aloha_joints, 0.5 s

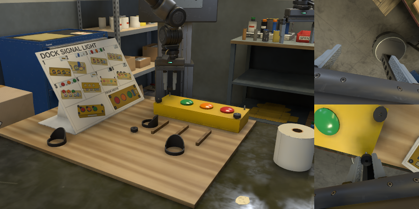R joints 94 -4 -127 116 -54 -12 -154, 354 -44 102, 0 0 -100, -2 -100 0, 24. L joints -19 119 4 136 -58 7 144, 322 462 284, 0 0 -100, 0 -100 0, 110. Torso joints 835. Base. Camera 1537 -103 458, -94 1 -34, 1 100 0
[-0.333, 2.084, 0.061, 2.373, -1.013, 0.126, 2.512, 1.00, 1.636, -0.073, -2.222, 2.022, -0.941, -0.203, -2.688, 0.22, 0.835, 0.000, 0.000, 0.000]

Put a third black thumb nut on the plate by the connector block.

[-0.333, 2.085, 0.062, 2.373, -1.012, 0.126, 2.513, 1.00, 1.620, -0.078, -2.232, 2.011, -0.940, -0.222, -2.691, 0.13, 0.835, 0.000, 0.000, 0.000]
